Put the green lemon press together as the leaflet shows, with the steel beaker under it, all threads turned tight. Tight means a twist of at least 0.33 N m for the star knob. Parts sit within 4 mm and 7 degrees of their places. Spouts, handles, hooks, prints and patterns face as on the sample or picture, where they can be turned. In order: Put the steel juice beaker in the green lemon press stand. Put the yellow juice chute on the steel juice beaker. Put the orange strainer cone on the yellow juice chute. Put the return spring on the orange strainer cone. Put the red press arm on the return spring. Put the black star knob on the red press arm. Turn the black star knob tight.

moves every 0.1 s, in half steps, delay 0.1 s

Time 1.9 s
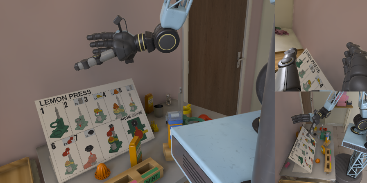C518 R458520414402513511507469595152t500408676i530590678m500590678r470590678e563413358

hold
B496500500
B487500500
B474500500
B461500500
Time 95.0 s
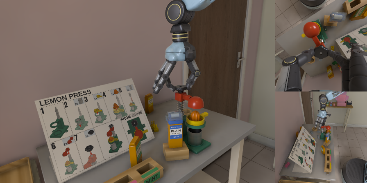C518 R542560428500600500400500502037t500468675i530605672m500529677r470601674e613441352

R498498500500598500500
R498498500500598500500r500496501
R498498500500598500500r500498501
R498498500500600500500e466486482
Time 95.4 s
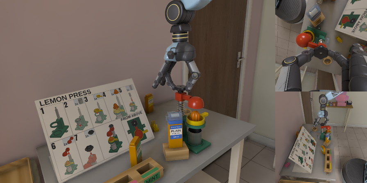C518 R542560428500600499425501566037t500468675i530605672m500529677r470598675e606437348

R498498500500600500500r500498501
R498498500500598500500
R498498500500598500500r500498500
R498498500500600500500
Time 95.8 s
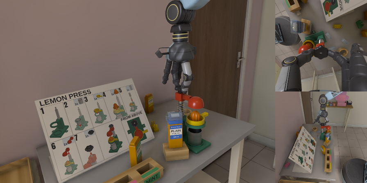C518 R542560428500600499486501599037t500468675i530605672m500529677r470595676e598434345

R498498500500600500500e467490486
R498498500500598500500
R498498500500598500500
R498498500500598498500
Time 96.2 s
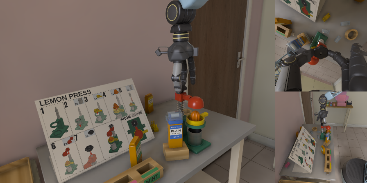C518 R542560428500600499553501585037t500468675i530605672m500529677r470595676e591432342

R498498500500600498500
R500498502500600500500e473496491
R500498500500598500500
R500498500500598500500
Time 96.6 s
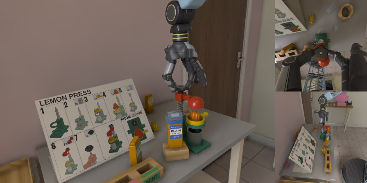C518 R542560427500600499596500529037t500468675i530605672m500529677r470595676e584431339

R498498500500596500500
R500498500500596500500
R500498500500594500500
R500498500500594498500e475500491
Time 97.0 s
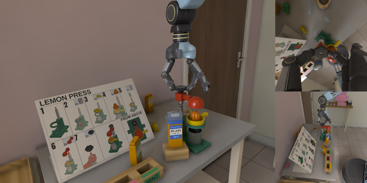C518 R542560427500600499593500462037t500468675i530605672m500529677r470595676e578430336

R500498500500580498500
R500498500500560500500
R500498500500534500500
R500498500500514500500
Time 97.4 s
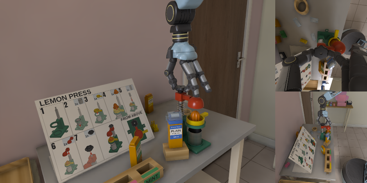C518 R542560427500600499558499418037t500468675i530605672m500529677r470595676e574430335

hold
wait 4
R500496500
hold
hold
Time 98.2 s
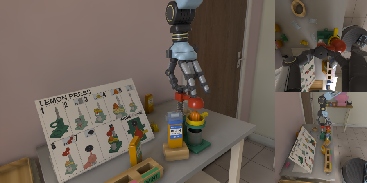C518 R542560427500600499553499415037t500468675i530605672m500529677r470595676e573430335

Rt500518494i500502499m500472490
R500494500t500503499i500501500m500495499
Rt500499500m500500501
Rm500500499
Rt500499500m500500499
R502498500500498500500
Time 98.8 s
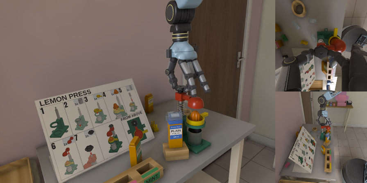C518 R542560427500600499553499415042t500467676i530605672m500532679r470595676e573430334

R502500500500482500500t500496500i500502499m500503500r500502499
R502500500500460500500t500491500i500509494m500508500r500514493
R500500500500434500500t500491500i500515489m500509500r500520489
R500500500500416500500t500495500i500511492m500506500r500517490
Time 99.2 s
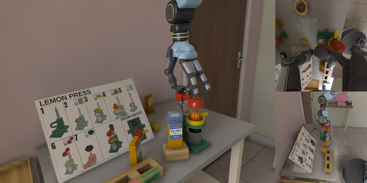C518 R542560428500600500563499423048t500463676i530607671m500534678r470598674e574430335

R500500500500406500500m500502500r500515490
R500500498500404502500i500505496r500512491e535502512
R500500500500404502500i500505495r500509493
R502500500500406500500i500505495r500504496
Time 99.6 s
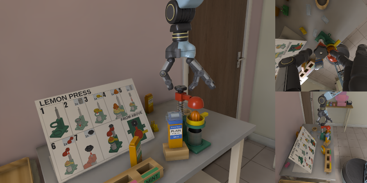C518 R542560428500600500597500475058t500458676i530618663m500540678r470620661e579430337

R500500500500406500500i500505496
R498500500500404500500i500505496r500502498e533504514
R500500500500404500500r500505496
R502500500500404500500i500505496r500505496
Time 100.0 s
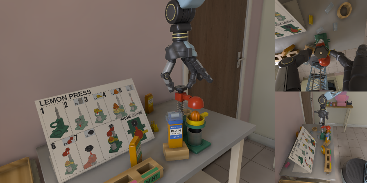C518 R542560428500600500591500541058t500458676i530620661m500540678r470621660e585431339

R500500500500404500500r500503497
R498500500500402502500
R500500500500402502500i500502498e538510517
R500500500500400500500
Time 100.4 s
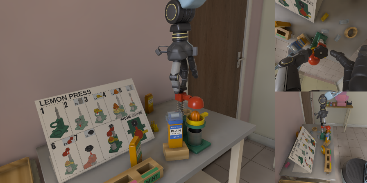C518 R542560428500600500544500590058t500458676i530623659m500540678r470623658e592432341

R500500500500400500500r500503497
R498500500500400500500e538514519
R500500500498402500500
R502500500500402500500
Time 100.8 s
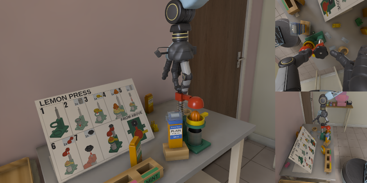C518 R542560428500600500475500597058t500458676i530623659m500540678r470622659e599434345

R498500500500402500500
R498500498500400500500i500503497e540520519
R500500498500400500500r500504496
R502502500500402500500
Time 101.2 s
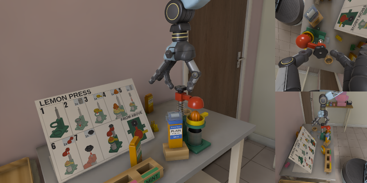C518 R542560427500600500418500557058t500458676i530623659m500540678r470622659e607437348

R500498500500402500500
R498500500498400500500e541528525
R500500500498400500500
R502502500500402500500
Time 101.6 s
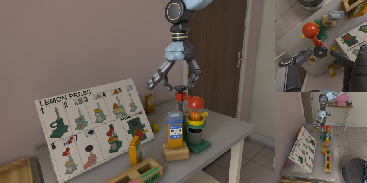C518 R542560427500600500401500490058t500458676i530622659m500540678r470622659e615442352

R500500498500402500500e542532523
R500500498500400500500
R502502500500400500500
R500500500500402500500e538540523
